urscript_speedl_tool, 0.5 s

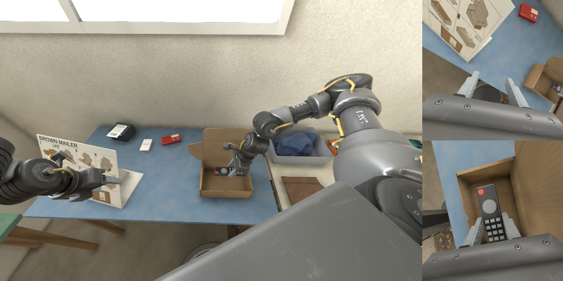R 93 584 344, -35 94 1, 2 0 100, 41. L -354 455 212, 7 92 38, 93 -21 31, 58. Base. Camera 1520, 0 74 68, 100 0 0

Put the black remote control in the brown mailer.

speedl(in_tool([0.010, 0.000, 0.008, 0.00, -0.01, 0.00]), a=5) # right
rq_move(186) # right
speedl(in_tool([0.000, 0.000, 0.000, 0.00, 0.00, 0.00]), a=5) # left
rq_move(120) # left
set_base([0.000, 0.000, 0.000])
